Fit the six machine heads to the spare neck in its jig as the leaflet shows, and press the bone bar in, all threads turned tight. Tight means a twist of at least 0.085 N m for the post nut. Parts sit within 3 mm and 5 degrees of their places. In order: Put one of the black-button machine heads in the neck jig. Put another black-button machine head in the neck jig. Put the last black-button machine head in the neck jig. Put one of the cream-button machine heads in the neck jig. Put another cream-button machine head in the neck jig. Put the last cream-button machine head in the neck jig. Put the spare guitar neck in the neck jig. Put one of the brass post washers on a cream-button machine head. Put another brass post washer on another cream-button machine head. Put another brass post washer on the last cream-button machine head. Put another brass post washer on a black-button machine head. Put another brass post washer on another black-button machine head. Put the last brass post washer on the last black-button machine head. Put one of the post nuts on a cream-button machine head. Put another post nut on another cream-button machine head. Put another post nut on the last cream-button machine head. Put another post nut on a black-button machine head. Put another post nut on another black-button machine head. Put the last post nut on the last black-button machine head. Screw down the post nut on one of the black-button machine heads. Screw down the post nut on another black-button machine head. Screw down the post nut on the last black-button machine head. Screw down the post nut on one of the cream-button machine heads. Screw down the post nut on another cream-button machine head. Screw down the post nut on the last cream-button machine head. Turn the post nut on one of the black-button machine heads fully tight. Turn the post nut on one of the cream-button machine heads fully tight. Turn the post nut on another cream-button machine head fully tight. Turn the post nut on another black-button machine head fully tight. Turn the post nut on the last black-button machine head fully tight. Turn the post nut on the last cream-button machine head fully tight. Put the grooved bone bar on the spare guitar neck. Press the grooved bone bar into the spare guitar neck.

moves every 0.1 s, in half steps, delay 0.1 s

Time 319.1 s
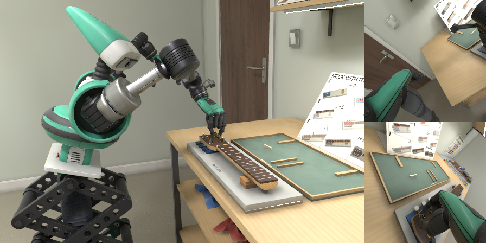C514 R534589560500600501584500446012t515527624i515565625m506544568r490540561l478540555e502516493 L484551633500600501404500473096t515512623i521394624m504394625r487393622l472396602e415548682

R500498500500378500500m500498504r500500504l500500502e480518386
R498500500500378500500r500500502
R498500500500380500500m500500502r500500502l501500502e474544390
R498500500500384502500m500501502
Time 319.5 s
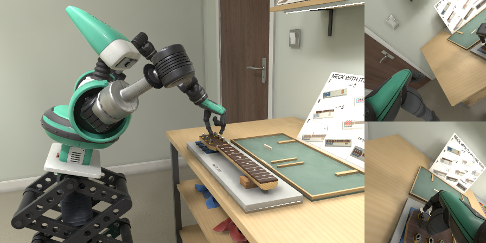C514 R534589560500600500599500516011t515528625i515566626m506541571r490540565l478540557e499519476 L484551633500600501404500473096t515512623i521394624m504394625r487393622l472396602e415548682

R500498500502392502500l500500502e477544426
R502498500502400502500
R502498500502406500500m500501501l500500501
R500500502502408502500m500501501e512560482
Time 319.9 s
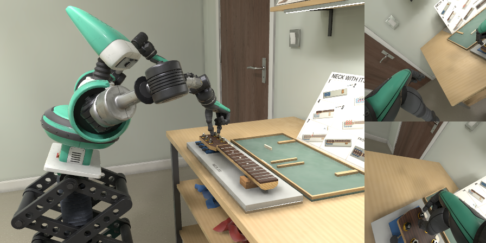C514 R534589560500600499562500578011t515528625i515566626m507542573r490540566l478540559e495528462 L484551632500600501404500473096t515512623i521394624m504394625r487393622l472396602e415548682

R500500502502406502500m500501501e524584497
R500500502502402502500e536590518
R500502500500392502500
R500498500500382504500
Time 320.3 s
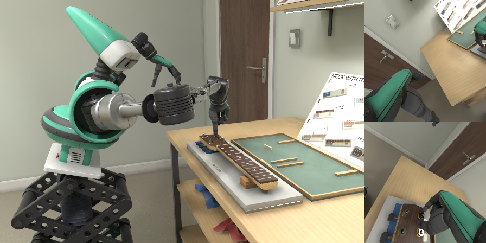C514 R534589560501600500501500600012t515528625i515566626m507543574r490540566l478540559e499542461 L484551632500600501404500473096t515512623i521394624m504394625r487393622l472396602e416548682

R498502500500376504500
R496502502500376504500
R496504502498378502500e540506608
R496504500498382502500t500505500i500494500e530490607
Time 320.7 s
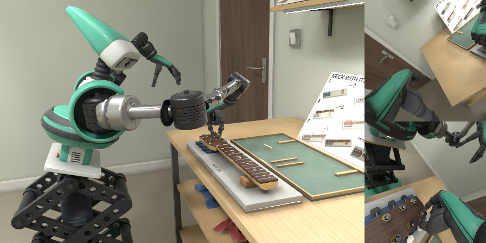C514 R534589560501600501426500568012t515528625i515566626m507543574r490540566l478540559e508549475 L484551632500600501404500473096t515512623i521394624m504394625r487393622l472396602e415548682

R498502500498400502500t500506500i501493500
R498500500498424502500t500506500i501493500
R500500500498458500500t500505499i500498499
Rt500505500
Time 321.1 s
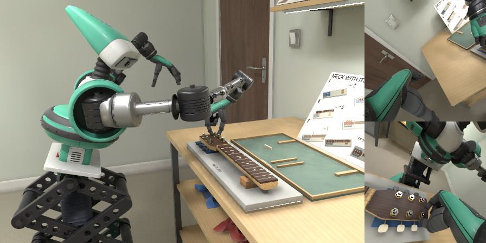C514 R534590560500600502400500509004t515534625i516561626m507543574r490540566l478540559e513548494 L484551633500600501404500473096t515512623i521394624m504394625r487393622l472396602e415547682

R500500498t500504499i501492498
Rt500508497i502486496m500500498r500500498l501500499
Rt501513495i503481494m500500497r500500497l501500497
Rt502514495m500500497
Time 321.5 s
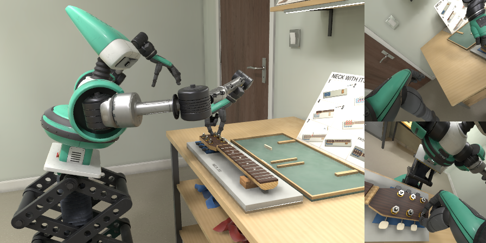C514 R534590560500600501400500509002t515535624i516559626m507544572r490540564l479540558e513548495 L484551633500600501404500473096t515512623i521394624m504394625r487393622l472396602e415547682

R500500500500508500500i503484494m500500497r500500497l501500498
R500500500500534500500m500500497r500500497l500500498e497496472
R500500500500564500500m500500497l500500498
R502500498500594500500i502485495m500500497r500500497l500500498
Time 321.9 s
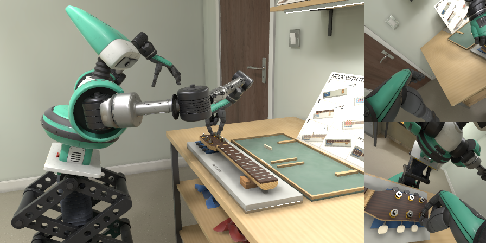C514 R534590560500600501403500523001t515535624i516558626m507544569r490540561l479540555e512548493 L484551633500600501404500473096t515512623i521394624m504394625r487393622l472396602e415547682

R502500500500612500500e473500401
R502500500500620500500m500500497r500501497l500501498
R502500500502622500500e455482399
R502500500502624500500m500500497l500501498
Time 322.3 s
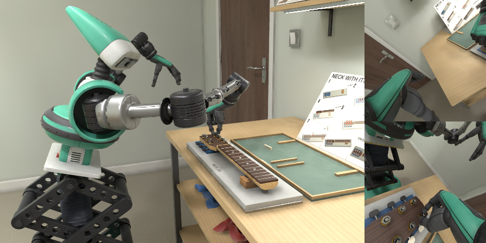C514 R534590560500600499444501583002t515534624i516558626m507544566r490540558l478540553e508548475 L484551632500600501404500473096t515512623i521394624m504394625r487393622l472396602e415548682

R502500500502622500500
R502500500502612500500m500501498r500501499l500501499
R502500500502602498500e469466464
R500500500502598498500
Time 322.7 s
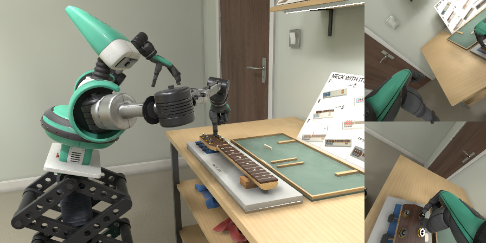C514 R534590560500600500529500596002t515534624i516558626m507545563r490541557l478542551e498542459 L484551632500600501404500473096t515512623i521394624m504394625r487393622l472396602e415548682

R500500500502598500500r499501499
R500500500500600500500e511486521 Le500502500
R500500500500608500500
R502500500500618500500
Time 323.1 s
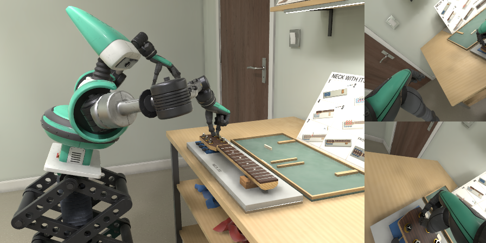C514 R534590560499600501584500555002t515534624i516557626m507545563r490542556l478542551e499537462 L484551632500600501404501473096t515512623i521394624m504394625r487393622l472396602e416548682

R502500500500624500500
R502500500498624500500e538458612
R500500500496624500500
R500500500496624500500e525472618
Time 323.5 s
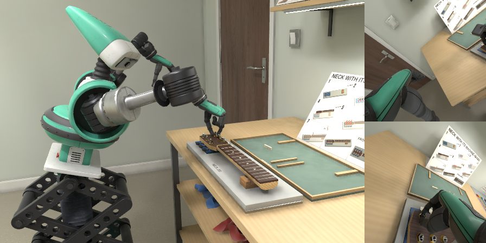C514 R534590560500600502597501474003t514533624i516557626m507545563r489542556l478542551e506531481 L484551632500600501404501473096t515512623i521394624m504394625r487393622l472396602e416548682

R498502500496622500500e511464618
R500500498496616500500t504516495i502487495r500501500e490440610
R500500498498602502500e477436594
R500500498498578502500t504511497i501492497e477452571
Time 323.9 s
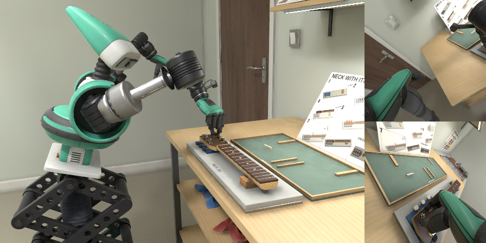C514 R534590560501600501551501414003t513533624i516557625m507545563r490543556l478542551e506521502 L484551633500600501404500473096t515512623i521394624m504394625r487393622l472396602e416548682

R500500498498546502500t501503499i500498499r500499500
R500500500498520502500t500499500i500501500
R500500500500506502500t500499500i500501500
R500498500500494502500t501499500i500502500
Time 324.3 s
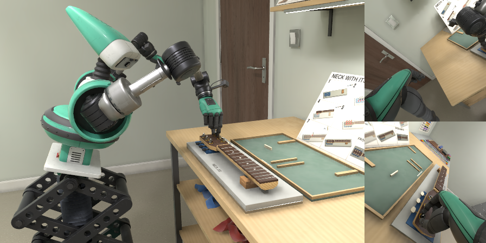C514 R534590560501600501532500405005t512531625i516558625m507545563r490542556l478542551e504518507 L484551633500600501404500473096t515512623i521394624m504394625r487393622l472396602e416548682

R500498500500466502500t501498500i500503500
R500498500500436500500t501495500i499508500m500500502r500499502l500499501e491484463
R498498500500406500500t502495499m500497504r500498503l500500503
R498494500500388500500t502498500m500500505r500499506l500499504e484484417
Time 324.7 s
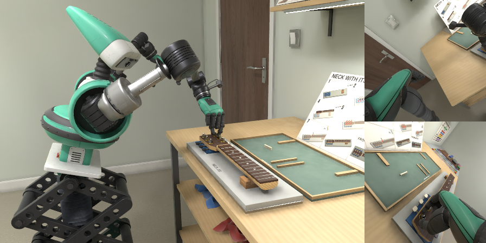C514 R534590560500600501558501418012t513527625i516563625m507545564r490541557l478541552e504517503 L484551633500600501404500473096t515512623i521394624m504394625r487393622l472396602e416548682

R500494500500380500500t502501500m500500504l501497504
R500496500500378500500t501502500m499500507r500500503l501498505e480510388
R498500500500378500500r500500502
R498500500500378500500r500500502e476540386
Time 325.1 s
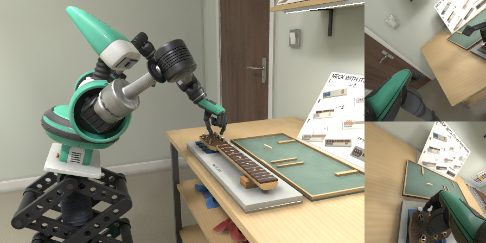C514 R534589560500600501599500487013t515527624i515566625m506543571r490540563l478539557e500516485 L484551632500600501404500473096t515512623i521394624m504394625r487393622l472396602e416548682

R498500500500382500500m500501502r500500502l500500502
R500498500502388500500r500500502
R500500500502398502500e485548441
R502498502502404502500r500500501
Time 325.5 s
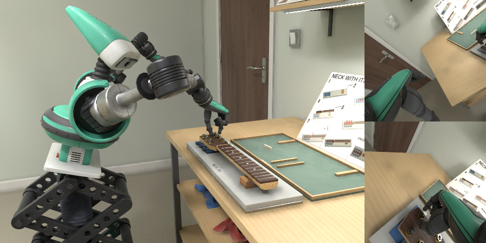C514 R534589560500600500573500568013t515527624i515566625m506544574r490540565l478539560e495527462 L484551632500600501404500473096t515512623i521394624m504394625r487393622l472396602e416548682

R500498502502408502500l501500500
R500498502502406502500e519572490 Le500502500
R500500502502404502500e533594508
R502502500500396502500
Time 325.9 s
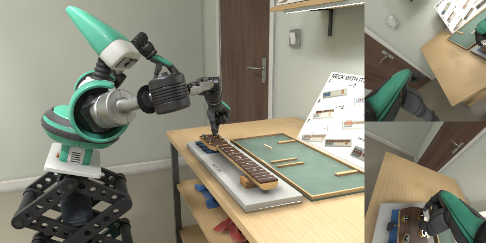C514 R534589561501600500525500597013t515527624i515566625m506544574r490540566l479539560e496535460 L484551633500600501404501473096t515512623i521394624m504394625r487393622l472396602e416548682

R500500500500386502500
R498500500500378502500
R496502500500376504500
R498504500500376502500
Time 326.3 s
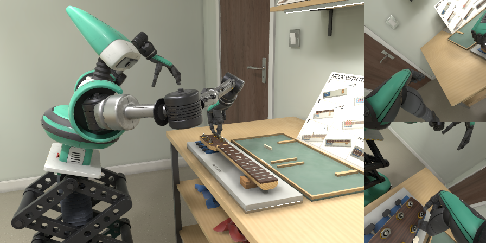C514 R534589560501600500449500586013t515527624i515566625m506544574r490540566l479539560e505547469 L484551632500600501404501473096t515512623i521394624m504394625r487393622l472396602e416548682

R498504500498378502500t500501500i500498500e536498612
R498502500498392502500t500504500i500495500
R498500502498412500500i500495500e514486583
R498500500498446500500t500504500i501494500
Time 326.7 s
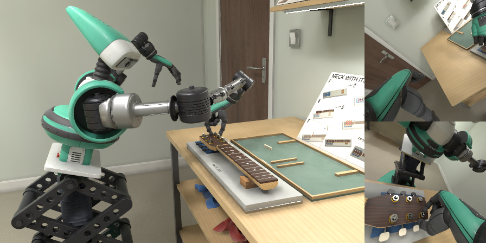C514 R534590560500600502403499525009t515529624i515563626m506544574r490540566l479539560e512548488 L484551633500600501404500473096t515512623i521394624m504394625r487393622l472396602e416548682

R498498500496476500500t500504500i501494500
R500500498i501494500
Rt500504500i500500499
Rt500502499i500495498
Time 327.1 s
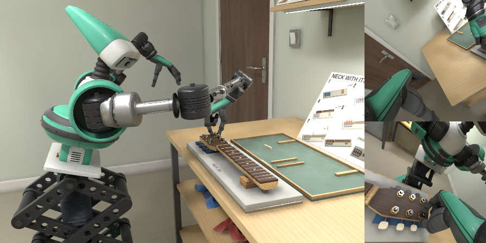C514 R534590560500600501400500508004t515533624i516560626m506544574r490540566l479539560e513547495 L484551632500600501404500473096t515512623i521394624m504394625r487393622l472396602e415548682

Rt501507498i502489497m500500498r500500498l500500498
R500500500500516500500t501511496i502483495m500500497r500500497
R500500500500542500500t502513496i503483494m500500497l501500497
R502500498502574500500t502514496m500500497r500500497e490502433
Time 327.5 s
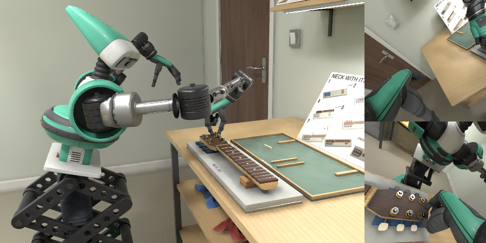C514 R534590560500600500401500515002t515534624i516558626m506544572r490540564l479539558e513547494 L484551633500600501404500473096t515512623i521394624m504394625r487393622l472396602e415548682

R502500500502600498500m500500497r500500497l501501497
R502500500500616498500m500500497e468496393
R502500500502622500500m500500497r500500497l500500498
R504500498502624500500m500500497l500500498e453486399
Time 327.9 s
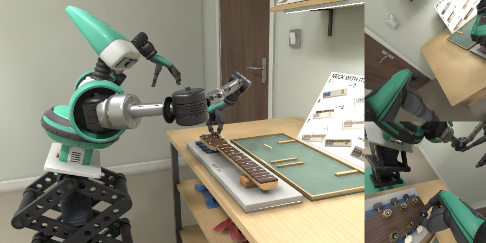C514 R534590560501600499441501581002t515534624i517558626m506544568r490540560l479540555e507547474 L484551632500600501404500473096t515512623i521394624m504394625r487393622l472396602e416548682

R504500498502624500500m500500497r500501497l500500498
R502500498502618500500
R502500500504608500500m500500497r500501498l500501498e462470450
R502500500504602500500
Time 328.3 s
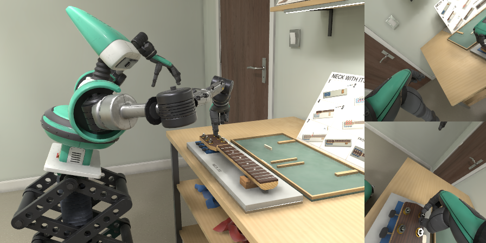C514 R534590560500600500517500598002t515534624i517557626m506544565r490541557l479540552e499543460 L484551633500600501404500473096t515512623i521394624m504394625r487393622l472396602e416548682

R500500500502598498500
R500500500500598500500m500501499r500501499l500501499
R500500500500602500500e517482526
R502500500500612500500
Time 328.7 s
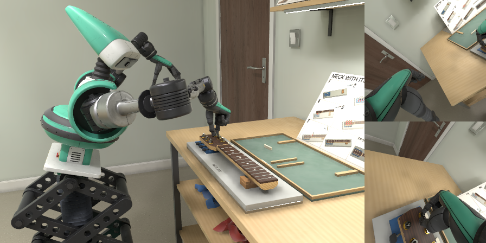C514 R534590560499600500569500572002t515534624i517557626m506545563r490542556l478541551e497538459 L484551632500600501404500473096t515512623i521394624m504394625r487393622l472396602e416548682

R502500502500620498500t502514495i502486495r499502500
R502500502500624498500
R500500500500624500500e534456613
R500500500498622500500 Le494492499
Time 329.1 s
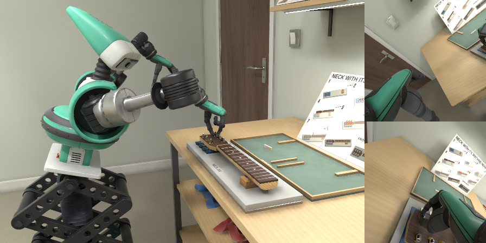C514 R534590560500600502599500488003t514533624i517557625m506545563r490543556l478542551e505532477 L484551632500600501404500473096t515512623i521394624m504394625r487393622l472396602e416548682

R500500500496622500500e521470618
R500500500496622502500t505515495e504458616
R500500498498614502500e487444604
R500500498498596500500e474438586
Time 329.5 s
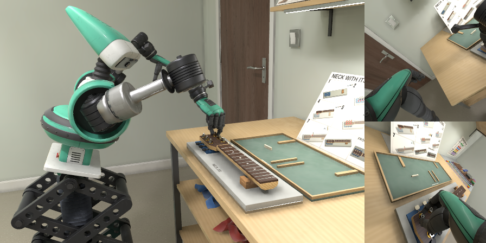C514 R534590560500600501567501426003t513533624i517556625m506545563r490543556l478542551e507526494 L484551632500600501404500473096t515512623i521394624m504394625r487393622l472396602e415548682

R500500500498568500500t503508498i500494498e479462561
R502500500500538502500t499500500i500501500
R502500500t499499500
R500500500500504502500t500499500i500501500
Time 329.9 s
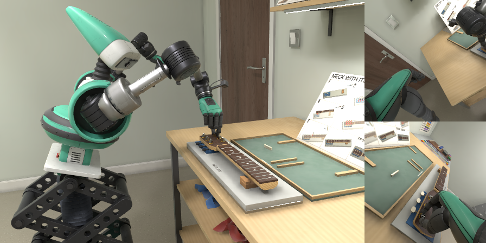C514 R534590560501600501532501405005t512531624i517557625m506545563r490543556l478542551e504518507 L484551633500600501404500473096t515512623i521394624m504394625r487393622l472396602e415548682

R498492500t502499500i500502500
R498478500t502498500i500503500
R498472500500496500500t502495500i499508500m500498503r500498503l500499503
R498476500500488500500t502497500m500499503r500499503
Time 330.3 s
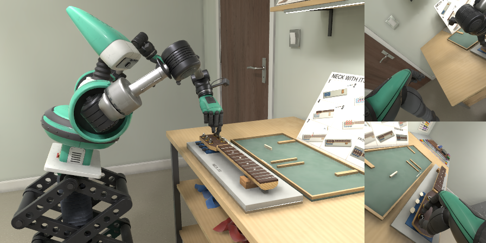C514 R534587560500600501532501405010t513528624i517561625m506545563r490543557l478541551e503517506 L484551633500600501404500473096t515512623i521394624m504394625r487393622l472396602e415548682

R496486499500470500500t501499500m500499507r500498506l501498506
R496492499500450502500t501501500i499502500m500501505r500500504e490482467
R494498497500426500500m500500503r500500504l500500503
R492498497500404500500m500500502r500500502l500500502
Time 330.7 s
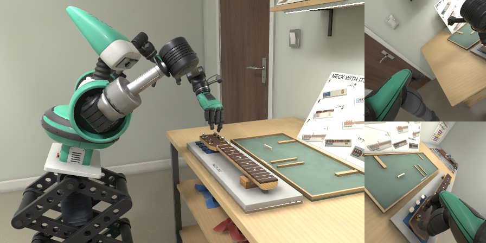C514 R534585560500600501554501416013t515527624i516566625m506544569r490542562l478539557e502515503 L484551633500600501404500473096t515512623i521394624m504394625r487393622l472396602e415548682

R488500498500388500500m500500502r500500502e486498407
R488500498500380500500m500500502e480508392
R488500498500378500500m500500502r500499501l501500501e477524380
R485500496500376500500m500500502r500499501e474544376
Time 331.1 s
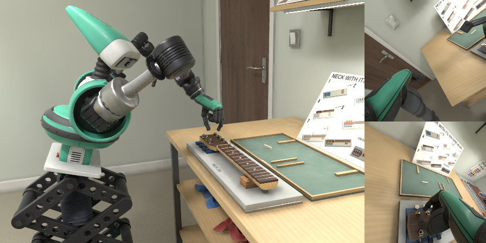C514 R531585560500600501597500478013t515527624i515566625m507544571r490542564l478539559e499514486 L484551633500600501404500473096t515512623i521394624m504394625r487393622l472396602e415547682

R487498496500378500500m500500502e471554383
R487498496502382500500r500499501e471560399
R490500497502388502500m500500501e476558422
R492500497502396502500e483552446
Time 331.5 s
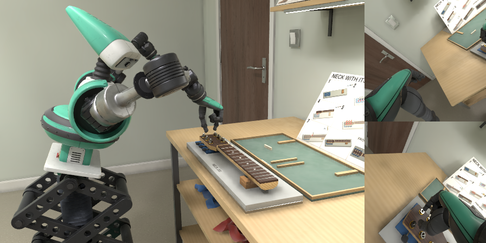C514 R529585559500600500577500564013t515527624i515566625m507544574r490540566l479539559e493526460 L484551632500600501404501473096t515512623i521394624m504394625r487393622l472396602e415547682

R494500497502402502500e494546468
R494500499502402502500e510558483
R492498501502398502500e529574502 Le500500498
R492500497500394502500e539574521
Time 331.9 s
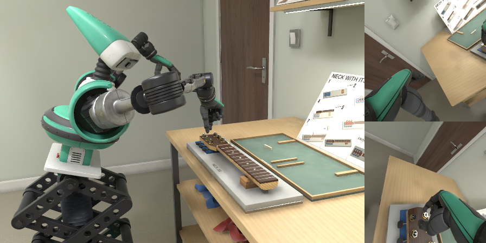C514 R527585558501600500527500596013t515527624i515566625m507544574r490540566l479539559e493533456 L484551633500600501404500473096t515512623i521394624m504394625r487393622l472396602e416548682

R490500497500386502500e544546543
R490500497500378504500e548526563
R488500500500374504500e553516582
R488500500499378504500e550510591
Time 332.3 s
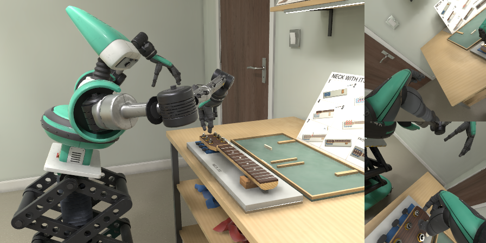C514 R525585557501600501441500581013t515527624i515566625m507544574r490540566l479539559e503544467 L484551632500600501404501473096t515512623i521394624m504394625r487393622l472396602e416548682

R488500500498386502500e542506592
R490498499498400502500e531494583
R490496499498420502500e521490568
R492500499498442502500e514494551
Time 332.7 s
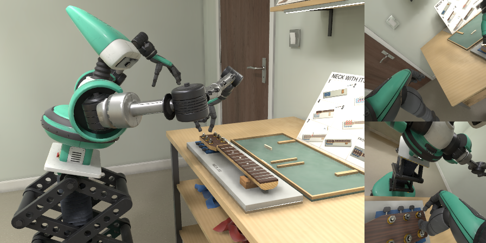C514 R523585557501600502405500530013t515527624i515566625m507544574r490540566l479539559e509545479 L484551633500600501404500473096t515512623i521394624m504394625r487393622l472396602e416548682

R496500500498466500500
R500502500498484500500
hold
hold
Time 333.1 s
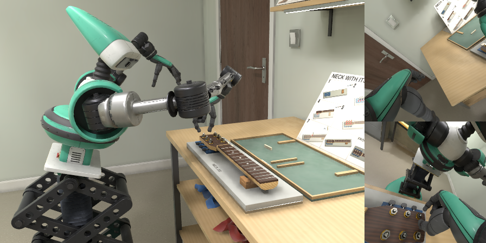C514 R523585557500600501400500508013t515527624i515566625m507544574r490540566l479539559e511544486 L484551633500600501404500473096t515512623i521394624m504394625r487393622l472396602e416548682

hold
R498504500500498500500
R498508500500492500500
R496516499500486500500
R496520499498482500500t500503500i500497500
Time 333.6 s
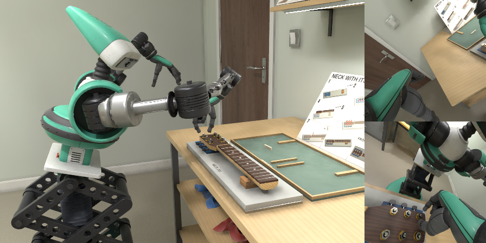C514 R523586557500600501400500506013t515527624i515566625m507544574r490540566l479539559e511544487 L484551632500600501404500473096t515512623i521394624m504394625r487393622l472396602e416548682

R496518500498482500500t500505500i500495500
R498512500500488500500t500505500i500495500
R498506500500494500500t500505500i500495500
Rt500499500i500495500
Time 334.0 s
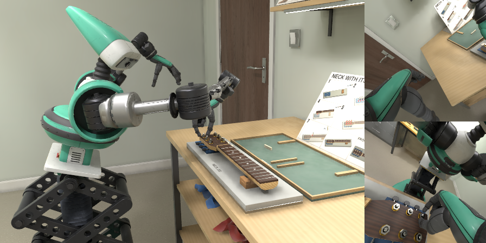C514 R522590557500600500400500495006t515531625i515562626m507544574r490540566l479539559e512546489 L484551633500600501404500473096t515512623i521394624m504394625r487393622l472396602e416548682

R500500500t500499500i500495500
Ri501494500
Rt501506498i501495498
Rt501512497i502490496m500500497r500500497l500500498
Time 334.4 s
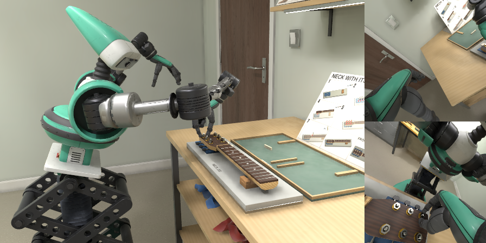C514 R522590557500600500400500494005t515531625i516558626m507544574r490540566l479539559e512546489 L484551633500600501404500473096t515512623i521394624m504394625r487393622l472396602e416548682

Rt501517495i502487494
R500500498500504500500t501515496m500500497r500500497l501500497
R500498498500524500500i502486495m500500497r500500497e496494480
R500498500500552500500m500500497l501501498
